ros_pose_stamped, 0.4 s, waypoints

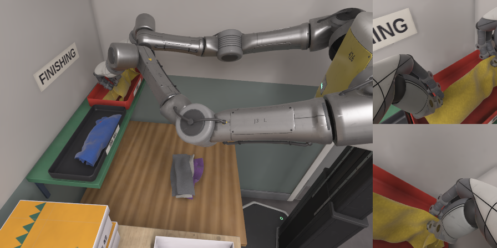R 918 -136 416, 8 -12 -99, 100 -1 9, 0, tips 18 47 132, 25 60 135, 6 60 134, -11 56 131. L 876 20 419, 8 -35 -93, -100 -1 -8, 0, tips 18 -48 132, 25 -57 134, 6 -59 135, -11 -54 131. Base. Camera 363 647 885, 22 -71 -66, -94 -33 4
right_pose: {position: {x: 0.9177, y: -0.1356, z: 0.4162}, orientation: {x: 0.711, y: 0.700, z: -0.010, w: 0.071}}
right_gripper: {position: 0.0000}
right_thumb: {thumb_x: 0.0181, thumb_y: 0.0468, thumb_z: 0.1322}
right_index: {index_x: 0.0255, index_y: 0.0603, index_z: 0.1346}
right_middle: {middle_x: 0.0058, middle_y: 0.0595, middle_z: 0.1340}
right_ring: {ring_x: -0.0113, ring_y: 0.0563, ring_z: 0.1315}
left_pose: {position: {x: 0.8759, y: 0.0198, z: 0.4185}, orientation: {x: 0.695, y: -0.695, z: 0.156, w: 0.098}}
left_gripper: {position: 0.0000}
left_thumb: {thumb_x: 0.0183, thumb_y: -0.0479, thumb_z: 0.1321}
left_index: {index_x: 0.0251, index_y: -0.0568, index_z: 0.1343}
left_middle: {middle_x: 0.0058, middle_y: -0.0589, middle_z: 0.1352}
left_ring: {ring_x: -0.0110, ring_y: -0.0544, ring_z: 0.1314}
base: {forward: 0.0000, left: 0.0000, turn_left: 0.000}

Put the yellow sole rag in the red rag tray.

right_pose: {position: {x: 0.9227, y: -0.1340, z: 0.4037}, orientation: {x: 0.711, y: 0.700, z: -0.010, w: 0.072}}
right_thumb: {thumb_x: 0.0190, thumb_y: 0.0603, thumb_z: 0.1260}
right_index: {index_x: 0.0234, index_y: 0.0503, index_z: 0.1305}
right_middle: {middle_x: 0.0057, middle_y: 0.0553, middle_z: 0.1321}
left_pose: {position: {x: 0.8799, y: 0.0209, z: 0.4061}, orientation: {x: 0.694, y: -0.696, z: 0.158, w: 0.096}}
left_thumb: {thumb_x: 0.0191, thumb_y: -0.0618, thumb_z: 0.1264}
left_index: {index_x: 0.0226, index_y: -0.0485, index_z: 0.1303}
left_middle: {middle_x: 0.0058, middle_y: -0.0532, middle_z: 0.1328}
left_ring: {ring_x: -0.0110, ring_y: -0.0549, ring_z: 0.1314}
